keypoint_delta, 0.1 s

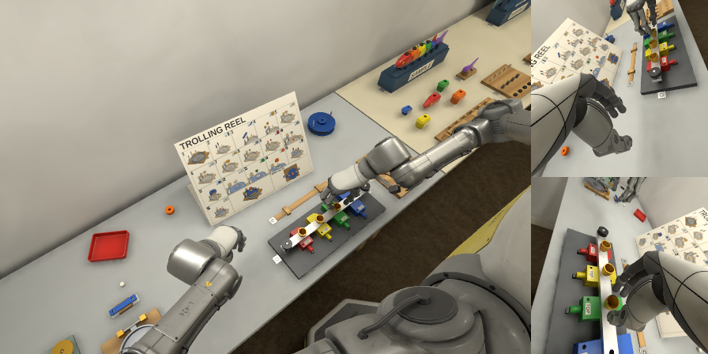R 221 861 516, 1 100 1, -99 1 -12, 32, tips 14 26 134, 26 74 135, 7 74 135, -11 45 64. L -93 821 329, 0 100 0, -39 0 -92, 40, tips 14 -22 134, 26 -78 136, 7 -79 135, -11 -43 71. Base. Camera 952, 0 81 58, 100 1 0

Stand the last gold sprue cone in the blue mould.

R536485520503500495493499503t500498500i500504500m500504500r500499506 L500500500498500496501500504t500500500i500500500m500500500r500500500 B500500500
